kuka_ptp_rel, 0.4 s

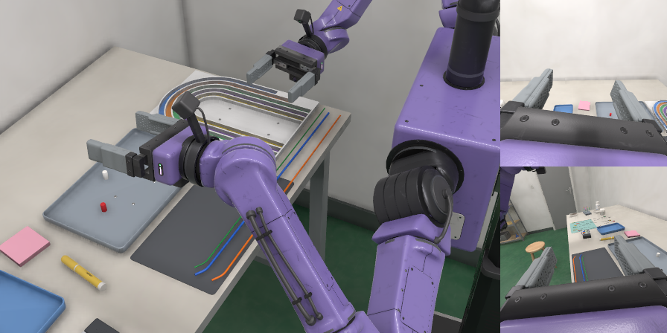R joints 157 29 14 135 107 -59 35, 416 -21 1052, 25 97 -7, 97 -25 3, 94. L joints 143 111 79 132 60 57 -4, 468 411 1233, 99 -11 -7, -12 -97 -19, 94. Torso joints 673. Base. Camera -17 993 1816, 33 -67 -67, -91 -40 -4

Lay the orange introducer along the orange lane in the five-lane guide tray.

R: PTP_REL {A1 -0.04, A2 -0.03, A3 0.18, A4 -0.10, A5 0.07, A6 0.09, A7 0.06}
L: PTP_REL {A1 0.04, A2 0.21, A3 0.16, A4 -0.04, A5 0.30, A6 0.15, A7 -0.46}
SET_base({forward 0.0, left 0.0, turn_left -2.30})
